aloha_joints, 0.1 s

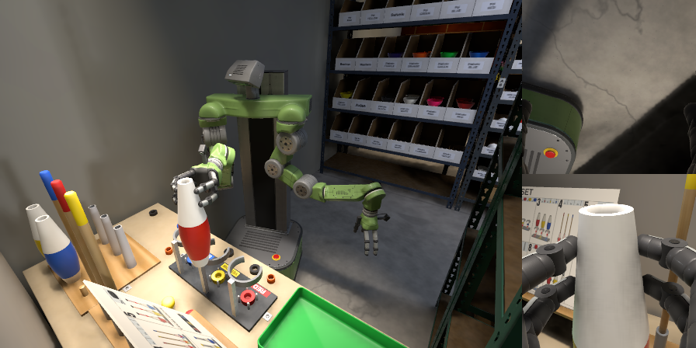R joints -32 20 65 53 -16 -62 128, 721 74 998, 99 11 0, 11 -99 0, 37, tips 18 -27 145, 18 26 145, -18 32 146, -18 -33 146. L joints 74 -28 81 55 129 137 -106, 187 561 513, 0 0 -100, 94 33 0, 126, tips 18 74 147, 18 -74 147, -18 -74 147, -18 74 147. Torso joints 345. Base. Camera 1194 445 1341, -84 -31 -45, -32 95 -5
[1.289, -0.489, 1.406, 0.954, 2.244, 2.388, -1.856, 1.00, 0.018, 0.074, 0.147, 0.018, -0.074, 0.147, -0.018, -0.074, 0.147, -0.018, 0.074, 0.147, -0.555, 0.351, 1.143, 0.916, -0.277, -1.079, 2.229, 0.29, 0.018, -0.027, 0.145, 0.018, 0.026, 0.145, -0.018, 0.032, 0.146, -0.018, -0.033, 0.146, 0.345, 0.000, 0.000, 0.000]

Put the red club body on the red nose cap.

[1.289, -0.489, 1.406, 0.953, 2.245, 2.389, -1.856, 1.00, 0.018, 0.074, 0.147, 0.018, -0.074, 0.147, -0.018, -0.074, 0.147, -0.018, 0.074, 0.147, -0.631, 0.418, 1.111, 0.872, -0.289, -1.074, 2.237, 0.18, 0.018, 0.002, 0.131, 0.018, -0.015, 0.123, -0.018, -0.017, 0.121, -0.018, 0.017, 0.120, 0.345, 0.000, 0.000, 0.000]
